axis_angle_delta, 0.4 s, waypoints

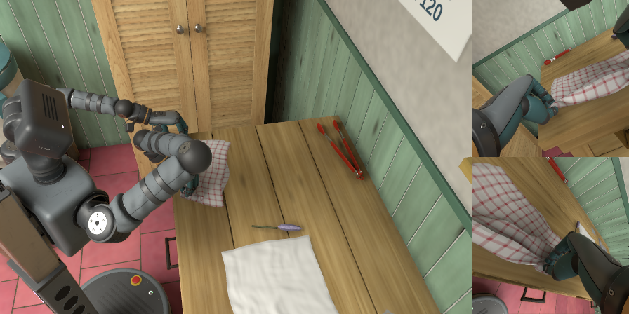R 344 -170 876, -16 -15 -98, 60 -80 2, 0, tips 14 32 125, 18 48 124, 5 47 126, -12 47 122, -28 49 110. L 496 -11 875, 17 -47 -87, -65 61 -46, 0, tips 16 -34 124, 18 -48 125, 5 -47 124, -13 -47 122, -28 -49 109. Camera -163 -738 1879, 53 39 -75, 60 -80 0

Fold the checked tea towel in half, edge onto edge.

right position: 0.5 -0.7 1.6; rotation: -0.58 -0.38 0.72 1.4; gripper: 0.0; thumb: 0.3 2.4 -0.8; index: 0.2 -1.1 -0.5; middle: 0.0 -0.7 -0.4; little: 0.0 0.0 0.0
left position: 0.6 -0.6 1.7; rotation: -0.02 0.15 0.99 0.5; thumb: 0.1 -2.0 -0.7; index: 0.1 1.2 -0.5; middle: 0.0 0.4 -0.2; ring: 0.0 0.0 0.0; little: 0.0 0.0 0.0
